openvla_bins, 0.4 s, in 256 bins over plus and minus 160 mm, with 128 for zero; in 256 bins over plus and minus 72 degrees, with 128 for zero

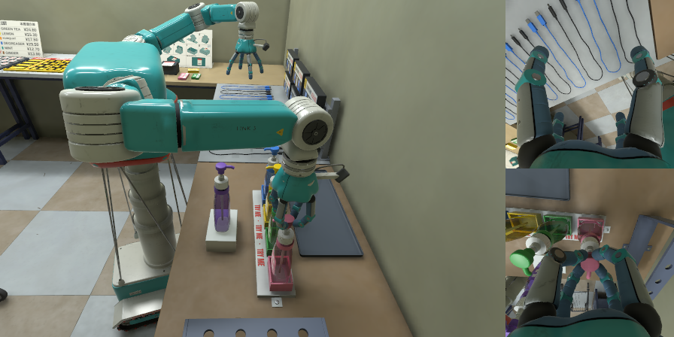R 76 103 548, -3 82 57, -62 43 -65, 17, tips 0 -13 121, 13 0 121, 0 18 121, -17 0 122. L -31 -404 1117, -5 82 57, 31 55 -77, 126, tips 0 73 123, 73 0 123, 0 -73 123, -73 0 123. Base. Camera 602, 5 -82 -57

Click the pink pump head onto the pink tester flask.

129 119 122 128 128 128 5 128 128 128 128 128 128 128 128 128 128 128 128 128 128 128 128 128 128 255 128 128 128 128 128 128 128 128 128 128 128 128 128 128 128
